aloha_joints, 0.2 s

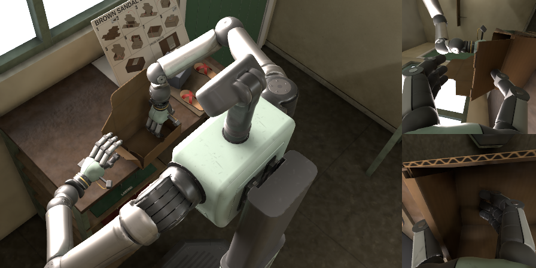R joints 84 32 -112 101 -69 -11 65, 475 -174 861, 0 -6 -100, -6 100 -6, 52, tips 0 -41 145, 23 27 145, 0 28 145, -23 28 145. L joints 25 51 -58 93 -18 54 36, 456 72 997, 6 -99 15, 2 -15 -99, 86, tips 0 54 145, 23 -51 147, 0 -50 147, -23 -51 147. Torso joints 816. Base. Camera -274 608 2348, 34 -47 -81, -74 -67 8
[0.432, 0.898, -1.017, 1.632, -0.315, 0.943, 0.622, 0.68, 0.000, 0.054, 0.145, 0.023, -0.051, 0.147, 0.000, -0.050, 0.147, -0.023, -0.051, 0.147, 1.471, 0.557, -1.958, 1.758, -1.205, -0.187, 1.135, 0.41, 0.000, -0.041, 0.145, 0.023, 0.027, 0.145, 0.000, 0.028, 0.145, -0.023, 0.028, 0.145, 0.816, 0.000, 0.000, 0.000]

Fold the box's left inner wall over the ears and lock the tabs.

[0.423, 0.888, -0.992, 1.655, -0.306, 0.935, 0.648, 0.68, 0.000, 0.053, 0.145, 0.023, -0.051, 0.147, 0.000, -0.050, 0.147, -0.023, -0.051, 0.146, 1.460, 0.540, -1.968, 1.740, -1.207, -0.194, 1.137, 0.42, 0.000, -0.040, 0.145, 0.023, 0.030, 0.146, 0.000, 0.031, 0.146, -0.023, 0.031, 0.146, 0.815, 0.000, 0.000, 0.000]
